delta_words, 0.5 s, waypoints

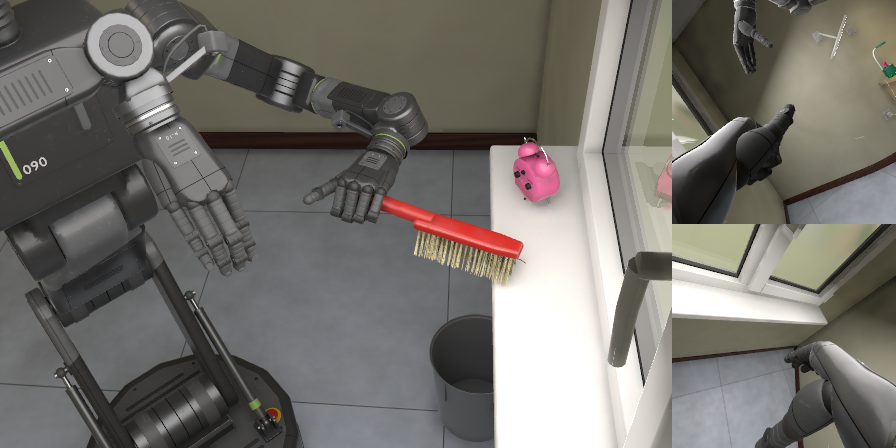R -196 598 608, 0 100 0, 61 0 -79, 96, tips 15 -12 123, 21 106 124, 4 106 125, -13 107 122, -28 104 102. L -74 837 820, -33 74 -59, 29 67 68, 0, tips 65 -95 80, 22 -43 66, 5 -40 65, -12 -40 66, -28 -44 73. Camera 867, -7 70 71, 99 10 0

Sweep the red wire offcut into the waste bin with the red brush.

R away 1 L right 10 away 50 tipnear 1 cw 6t499499500i500499497m499498497r500498497l500501499
